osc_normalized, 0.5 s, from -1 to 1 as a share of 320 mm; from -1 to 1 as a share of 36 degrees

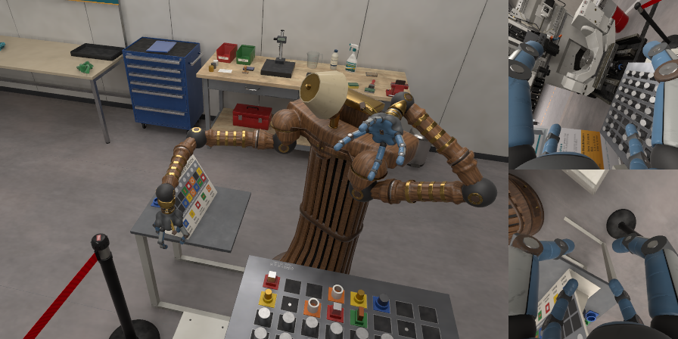R 750 -314 1008, 0 -1 -100, 42 -91 1, 90, tips 0 -54 179, 55 0 179, 0 55 179, -54 0 179. L 336 337 1656, 95 16 -28, 10 -97 -22, 195, tips 0 110 179, 110 0 179, 0 -110 179, -110 0 179. Base. Camera 1315 804 2346, -56 -57 -61, -73 68 3

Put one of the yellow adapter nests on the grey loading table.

[-0.133, 0.410, 0.008, 0.006, -0.006, 0.443, 0.08, 0.000, 0.000, 0.000, 0.000, 0.000, 0.000, 0.000, 0.000, 0.000, 0.000, 0.000, 0.000, 0.000, 0.003, -0.001, 0.000, 0.000, 0.000, -1.00, 0.000, 0.000, 0.000, 0.000, 0.000, 0.000, 0.000, 0.000, 0.000, 0.000, 0.000, 0.000, 0.000, 0.000, 0.000]
